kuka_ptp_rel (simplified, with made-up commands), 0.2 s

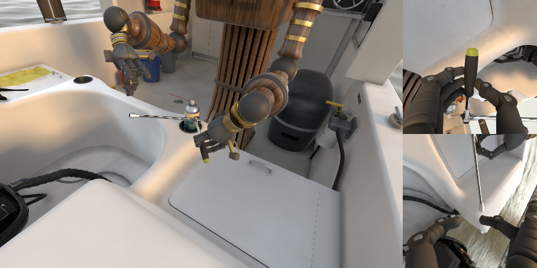R joints 3 5 114 39 -86 -56, 534 -125 755, 41 57 -71, 26 68 69, 32, tips 0 -26 129, 23 103 129, 0 24 130, -23 103 129. L joints 6 0 91 34 -97 147, 478 105 619, -2 -55 -83, 80 -51 32, 13, tips 0 15 144, 23 -17 146, 0 -15 146, -23 -16 146. Torso joints 641. Camera 889 308 1041, -68 -35 -64, -51 86 7

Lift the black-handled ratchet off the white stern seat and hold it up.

R: PTP_REL {A1 0.49, A2 -2.42, A3 0.11, A4 -2.13, A5 -1.12, A6 -6.78}
R: GRIP(31.3)
L: PTP_REL {A1 -3.06, A2 -3.03, A3 2.78, A4 0.40, A5 2.30, A6 5.42}
L: GRIP(0.0)
L: SET_middle({middle_x 0.0, middle_y 0.1, middle_z -0.9})
L: SET_ring({ring_x 0.0, ring_y 1.1, ring_z -0.7})
